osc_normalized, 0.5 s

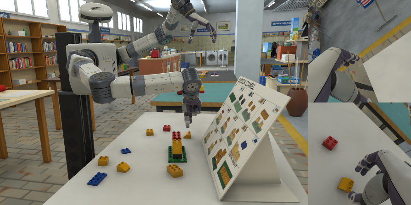R 591 -273 67, 0 0 -100, -7 100 0, 44, tips 15 17 124, 24 76 125, 6 76 125, -10 40 66, -21 39 60. L 629 -11 409, 0 0 -100, -100 0 0, 96, tips 15 12 123, 21 -106 124, 4 -106 125, -13 -107 122, -28 -104 102. Base. Camera 715 -1287 383, -25 94 -22, 97 25 -4

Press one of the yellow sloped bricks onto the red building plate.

[-0.008, 0.004, -0.240, 0.004, -0.006, 0.000, 0.26, -0.001, 0.032, 0.000, 0.000, -0.032, 0.000, 0.000, -0.025, 0.000, 0.000, 0.000, 0.000, 0.000, 0.000, 0.000, 0.000, 0.000, 0.000, 0.000, 0.000, 0.000, -1.00, 0.000, 0.000, 0.000, 0.000, 0.000, 0.000, 0.000, 0.000, 0.000, 0.000, 0.000, 0.000, 0.000, 0.000, 0.000, 0.000, 0.000, 0.000]
